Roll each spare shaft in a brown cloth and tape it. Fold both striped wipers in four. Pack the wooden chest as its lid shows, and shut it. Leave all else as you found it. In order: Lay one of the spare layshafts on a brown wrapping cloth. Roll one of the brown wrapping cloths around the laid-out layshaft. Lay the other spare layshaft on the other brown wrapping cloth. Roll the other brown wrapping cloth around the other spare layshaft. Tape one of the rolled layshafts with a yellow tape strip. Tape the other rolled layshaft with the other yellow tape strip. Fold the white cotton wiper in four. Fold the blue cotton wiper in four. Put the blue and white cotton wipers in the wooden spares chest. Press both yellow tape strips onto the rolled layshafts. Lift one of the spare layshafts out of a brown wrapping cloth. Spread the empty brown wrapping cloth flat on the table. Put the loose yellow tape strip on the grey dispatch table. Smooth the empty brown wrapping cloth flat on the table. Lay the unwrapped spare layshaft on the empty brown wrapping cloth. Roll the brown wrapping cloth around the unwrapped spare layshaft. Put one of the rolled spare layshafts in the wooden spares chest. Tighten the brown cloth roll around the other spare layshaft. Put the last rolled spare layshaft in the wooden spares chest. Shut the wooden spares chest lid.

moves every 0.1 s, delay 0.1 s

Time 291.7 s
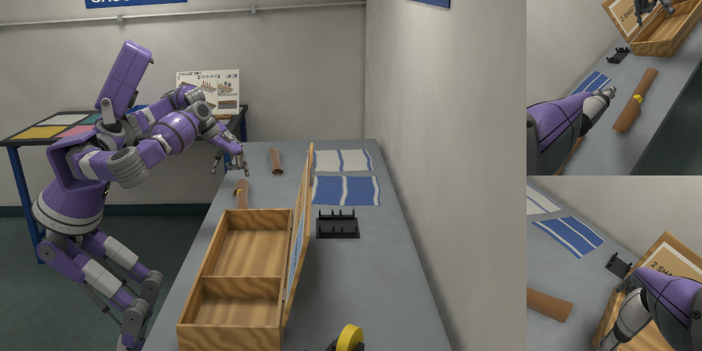C522 R463643618491600501599509488069t515489624i517603624m505544580r490540574e397614563 L442652708492600504413491548029t555396574i527357597m505347602r482355597e391618784

Rm501500496
Rt500507501i498492501
R498500499500501501500t500512501i499486501m500500497 L499499501500501500500
R495499498501503503500t500515501i500484501 L498499502501502501500
R491498496502505505500t500513500i500487500 L496498502501504501500
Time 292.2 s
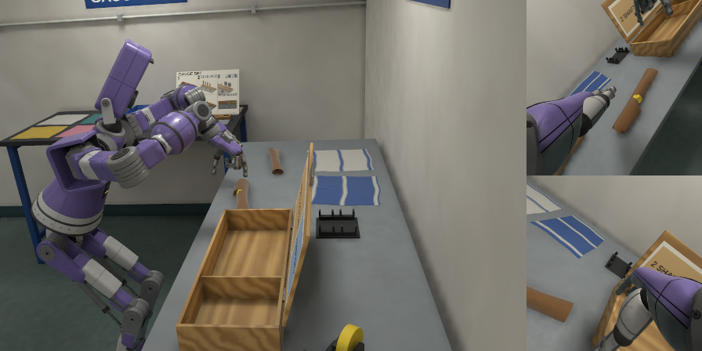C522 R463643618490599501599510487057t515497624i515594625m506544574r490541566e397614563 L442652709492600504413491548029t555396574i527357597m505347602r482355597e391618784

R488498494502506506500t500512500i500487500 L495497503501506502500
R486497492502507507500t500514500i500487500 L493496504502507502500
R484497492503508508500t500513500i500487500 L493495504502508503500
R484497492503509509500t500511500i500488500 L492495504502508503500
R483498491503509509500t500509500i500495500 L493495504502508503500
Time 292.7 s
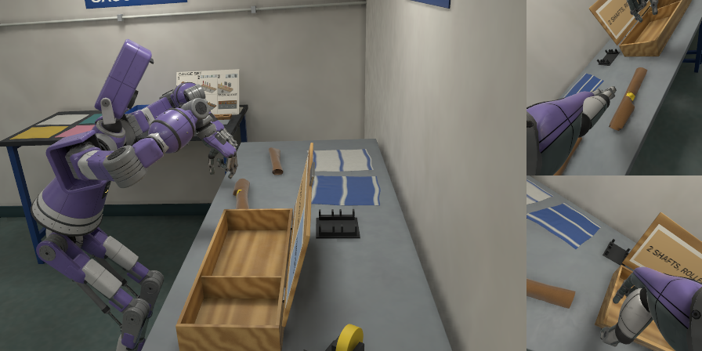C522 R455642614477597508594524474025t515518624i515573625m506543574r490541566e395613562 L438650711489599509420486559029t555396574i527357597m505347602r482355597e390617785

R483497491503509509500t500508500i500495500 L492495504502508502500
R484497491503509509500t500501499i500496499 L492496504502509502500
R486497493502508508500t501510498i502485497m500500498r500500498 L493496504502508503500
R487498494502507507500t500499500i500499500m500500501r500499500e493492497 L494497503502506503500
R490499495502505506500t501511498i501492498m500500499r500500499e494491497 L496497502502504502500e499495499
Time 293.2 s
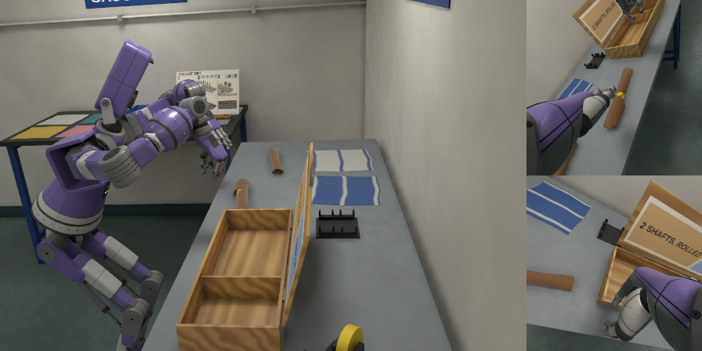C522 R447640610466593516585537463011t515527623i516562624m506543573r490541565e393612560 L435648713486598513429481568029t555396574i527357597m505347602r482355597e389617785

R493499496501504504500t500497501i499506502m500500501r500500501e495494498 L497498502501503501500
Rt500504499i500496499r500501500e498498499
R499500500500501501500t499495501i499506501r500500501 L499500500500501500500
R500500500 L500500500
Rt500497501i499505501
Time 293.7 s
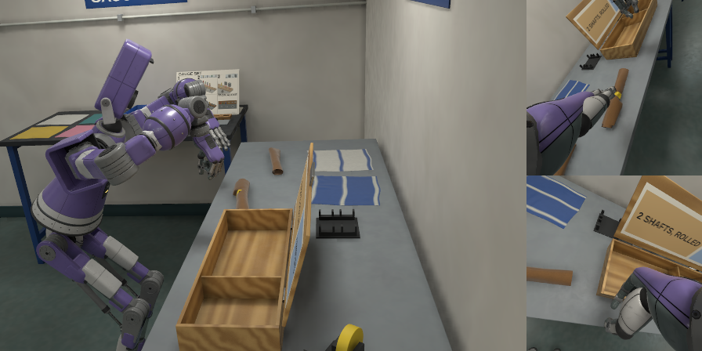C522 R444640609462591519581542459010t515528623i516564624m506543574r490540566e391610559 L433647713486598515432479571029t555396574i527357597m505347602r482355597e388616785

hold
hold
B501498500
B502495500
B502492500
B503491500
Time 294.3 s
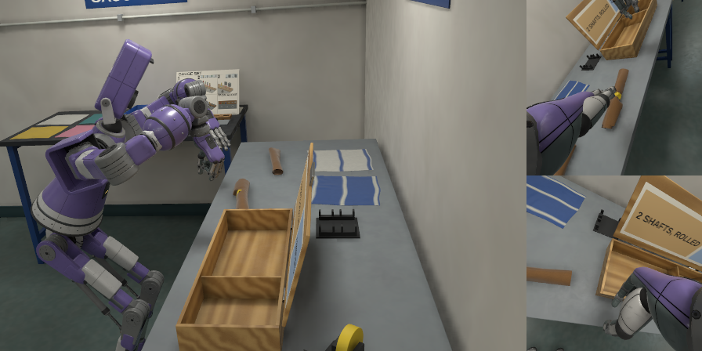C522 R445640608462591519581542459014t515526624i515567625m506543574r490540566e392610559 L434648712486598515432479571029t555396574i527357597m505347602r482355597e389616784

B503489500
B504487500
B505485500
B505483500
B505481500
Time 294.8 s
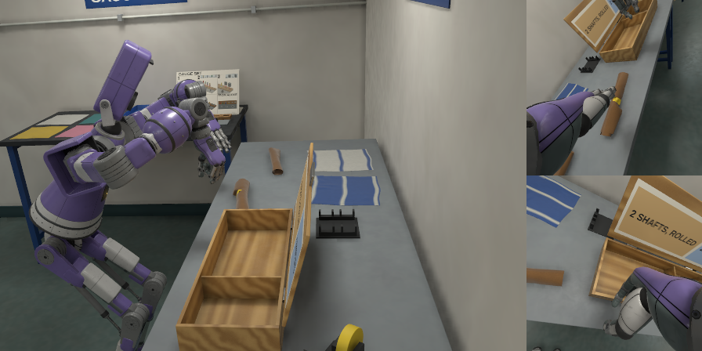C522 R446640601462591519581542459014t515526624i515567625m506543574r490540566e393610552 L435647705486598515432479571029t555396574i527357597m505347602r482355597e390616778

B506480500
B507478500
B508476500
B508474500
B508473500
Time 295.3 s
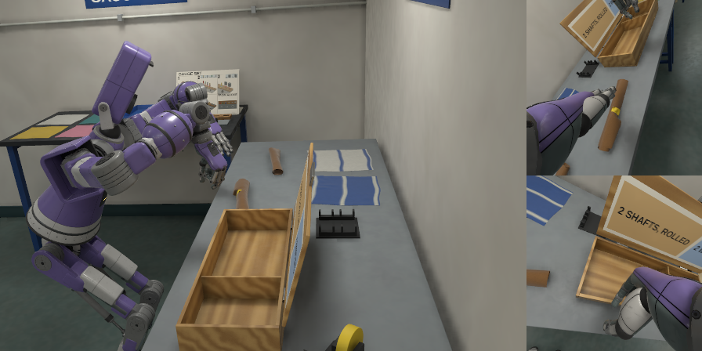C522 R449640588462591519581542459014t515526624i515567625m506543574r490540566e396610539 L438647692486598515433479571029t555396574i527357597m505347602r482355597e392616764

B509471500
B509470500
B510468500
B510467500
B510466501
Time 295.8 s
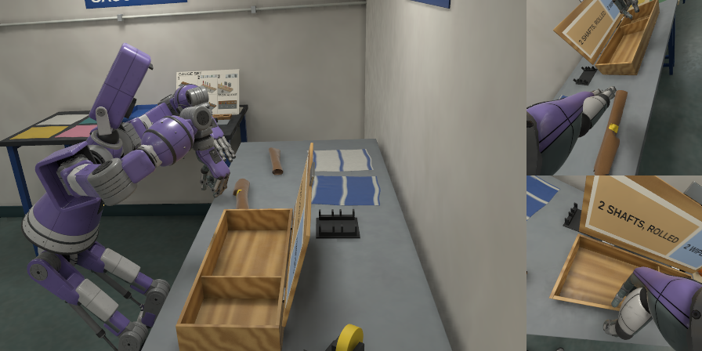C522 R452640571462591519581542459014t515526624i515567625m506543574r490540566e399610522 L441647676486598515432479571029t555396574i527357597m505347602r482355597e395616748

B511465501
B511463500
B511462500
B512461500
B512461500
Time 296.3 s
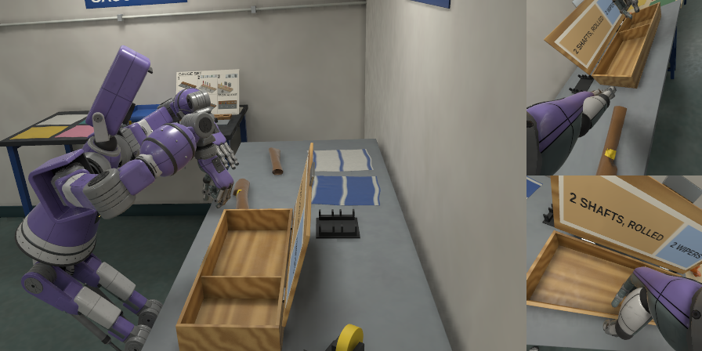C522 R455640554462591519581542460014t515526624i515567625m506543574r490540566e402610507 L444647658486598515432479571029t555396574i527357597m505347602r482355597e398616732

B512460500
B513459500
B513458500
B513458500
B513457500
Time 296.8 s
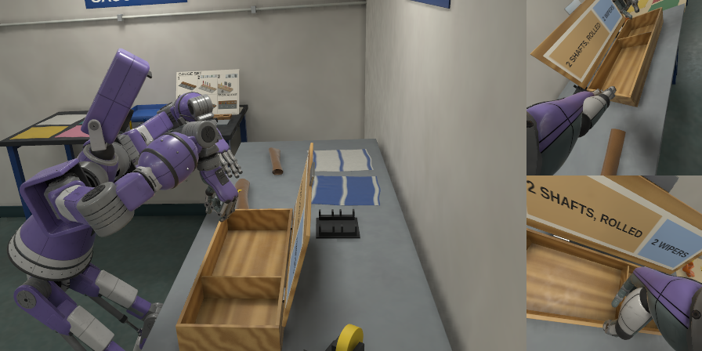C522 R459640532462591519581542459014t515526624i515567625m506543574r490540566e406610485 L448648637486598515432479571029t555396574i527357597m505347602r482355597e402616711

B513457500
B513457500
B513456500
B513457500
B513457500
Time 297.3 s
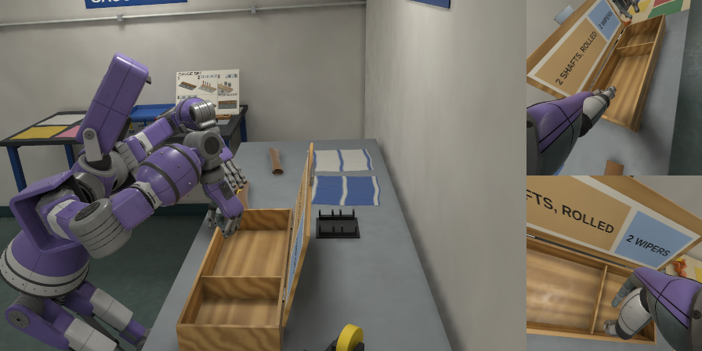C522 R464640509462591519581542460014t515526624i515567625m506543574r490540566e410610463 L452647614486598515432479571029t555396574i527357597m505347602r482355597e407616688

B513457501
B513457500
B513458500
B513458500
B513459501
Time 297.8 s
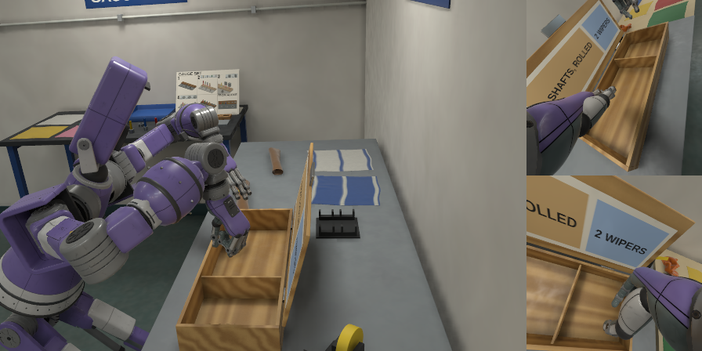C522 R468640487462591519581542460014t515526624i515567625m506543574r490540566e414610440 L457647591486598515432479571029t555396574i527357597m505347602r482355597e411616666

B513459500
B512460500
B511462500
B511462500
B511463500
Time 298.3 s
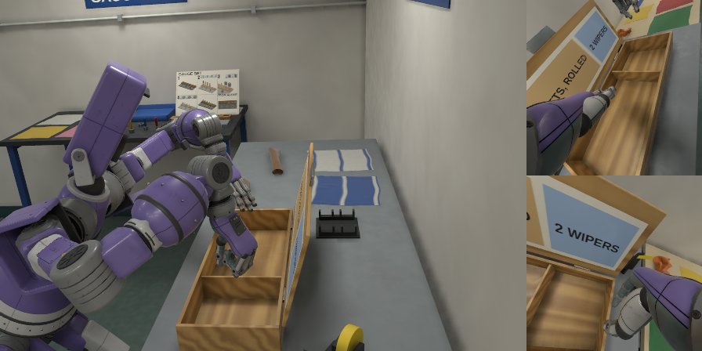C522 R472640466462591519581542460014t515526624i515567625m506543574r490540566e419610419 L461647571486598515432479571029t555396574i527357597m505347602r482355597e415616645

B511464500
B511466500
B511467500
B510468500
B509469500
